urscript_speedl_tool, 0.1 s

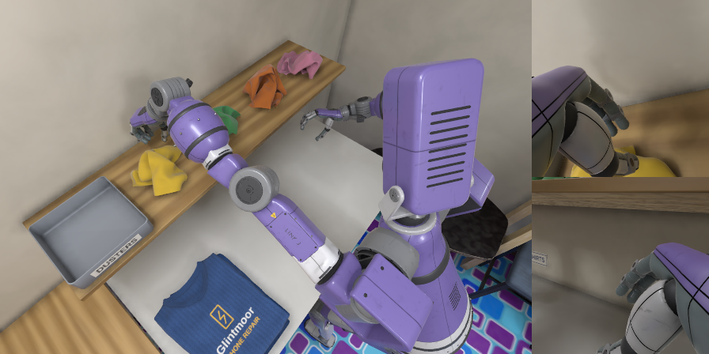R 182 843 781, -56 74 -37, -81 -42 40, 60, tips 15 9 124, 21 84 125, 4 84 125, -13 85 122. L -319 618 557, -3 100 1, 97 3 -26, 29, tips 15 -25 125, 21 -69 126, 4 -69 125, -12 -70 122. Base. Camera 1826, 0 83 56, 100 0 0

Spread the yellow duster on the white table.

speedl(in_tool([0.000, 0.000, 0.000, 0.00, 0.00, 0.00]), a=5) # right
rq_move(95) # right
set_thumb([0.000, 0.000, 0.000]) # right
set_index([0.000, 0.000, 0.000]) # right
set_middle([0.000, 0.000, 0.000]) # right
set_ring([0.000, 0.000, 0.000]) # right
speedl(in_tool([-0.004, 0.034, 0.023, -0.06, -0.02, 0.49]), a=5) # left
rq_move(208) # left
set_thumb([0.010, -0.064, -0.010]) # left
set_index([0.000, 0.035, 0.000]) # left
set_middle([0.000, 0.020, -0.007]) # left
set_ring([0.000, 0.000, 0.000]) # left
set_base([0.000, 0.000, 0.00])
